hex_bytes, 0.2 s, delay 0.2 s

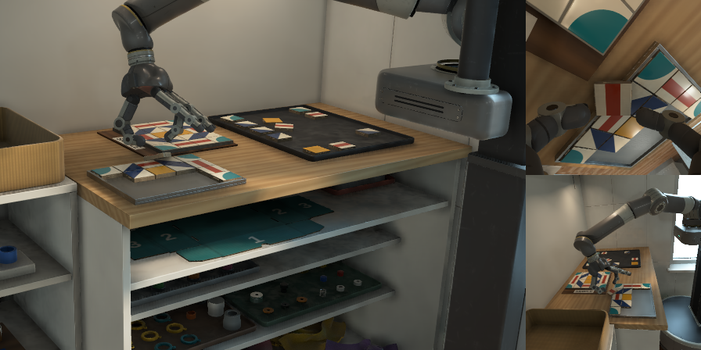R -221 449 1639, 21 93 -30, 92 -29 -25, 48, tips 0 -37 159, 30 124 157, 0 35 161, -30 124 157. Base. Camera 498, 1 30 95, 100 -4 0

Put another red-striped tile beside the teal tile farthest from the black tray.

801804873800800800AD9800800800800800800800800800800800800800800800
